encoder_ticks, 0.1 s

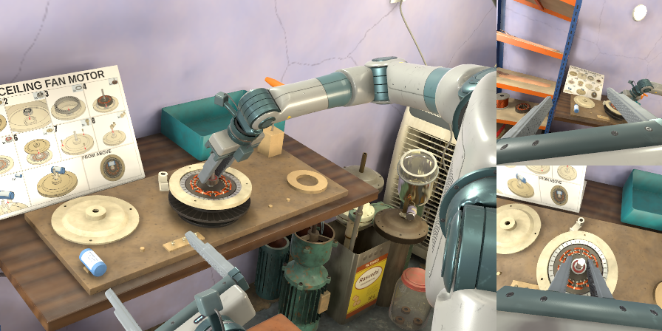R joints 57 59 -72 113 -139 82 83, 634 -405 116, 45 -24 -86, -48 -88 0, 34. L joints -6 20 16 144 -114 58 4, 502 202 307, 77 -63 -8, -55 -72 43, 128. Torso joints 760. Base. Camera 190 914 920, 23 -85 -48, -95 -31 10
2702,2715,1229,3332,463,2985,2997,34,1976,2277,2227,3686,754,2710,2091,128,760,0,0,2048

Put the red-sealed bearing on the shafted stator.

2702,2714,1229,3331,464,2985,2996,55,1976,2277,2227,3686,754,2710,2091,128,760,0,0,2048
